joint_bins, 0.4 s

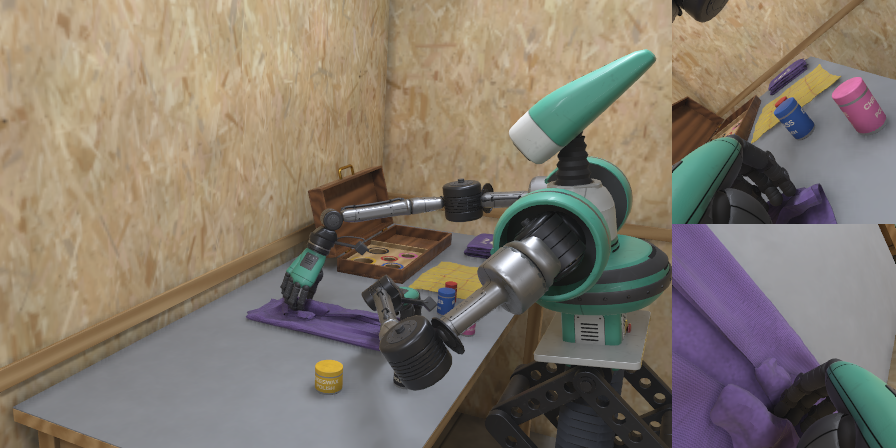R joints 90 8 -92 44 95 -57 -62, 668 -20 34, 28 -28 -92, 6 96 -28, 33, tips 15 23 124, 21 70 125, 4 71 126, -13 70 122, -28 69 110. L joints 51 45 -68 112 95 -39 -47, 389 -39 25, 1 -40 -92, -4 92 -40, 24, tips 15 -27 124, 21 -67 125, 4 -67 125, -13 -65 122, -28 -67 109. Torso joints 225. Base. Camera -141 1411 690, 44 -86 -26, -89 -46 2

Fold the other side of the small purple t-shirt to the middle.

130 136 123 137 138 135 128 85 128 130 128 128 128 128 128 127 128 128 129 128 128 128 128 139 130 122 134 109 117 152 66 127 127 128 128 129 128 128 128 128 128 128 128 128 128 128 129 128 128 128
